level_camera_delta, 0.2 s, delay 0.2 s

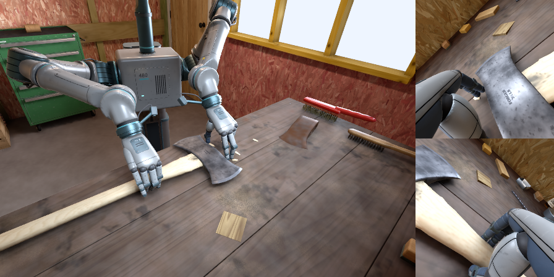R -135 452 447, 0 100 0, 63 0 -78, 35, tips 15 18 122, 21 69 123, 4 67 122, -13 66 120, -28 94 102. L 51 441 588, -1 100 2, -64 -2 77, 89, tips 14 4 122, 22 -99 120, 6 -100 123, -8 -31 77, -18 -32 69. Camera 1437, 2 57 82, 100 -4 0

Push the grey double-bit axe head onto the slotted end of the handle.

R521499515500500500485t505541482i499476493m501488496r501494498l500500500 L495500498499501501501t501500500i502500500m500500500r500500500l500500500
